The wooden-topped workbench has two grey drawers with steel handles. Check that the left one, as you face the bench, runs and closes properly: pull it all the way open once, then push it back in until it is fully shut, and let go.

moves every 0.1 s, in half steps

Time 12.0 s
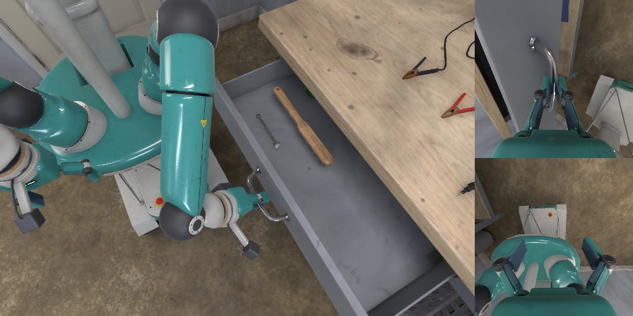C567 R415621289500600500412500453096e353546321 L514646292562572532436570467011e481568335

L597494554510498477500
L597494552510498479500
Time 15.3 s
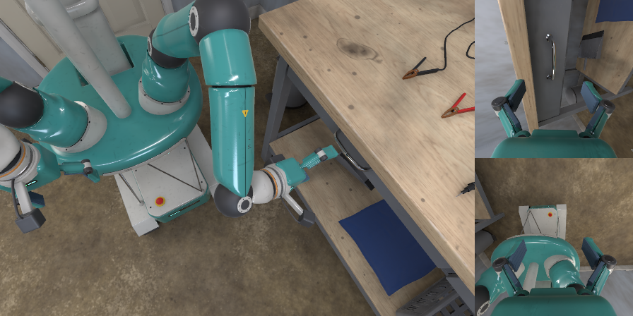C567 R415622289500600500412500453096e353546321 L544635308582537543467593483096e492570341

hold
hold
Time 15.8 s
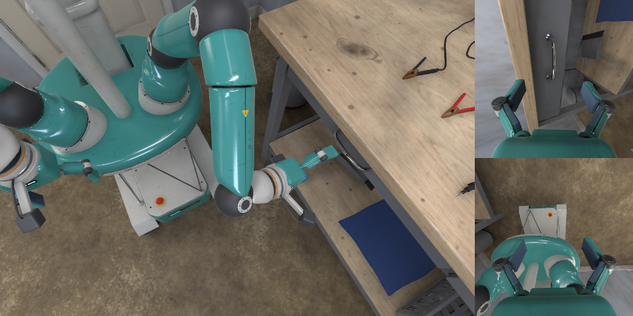C567 R415622289500600500412500453096e353546321 L544635308582537543467593483096e492570341

hold
hold
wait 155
done
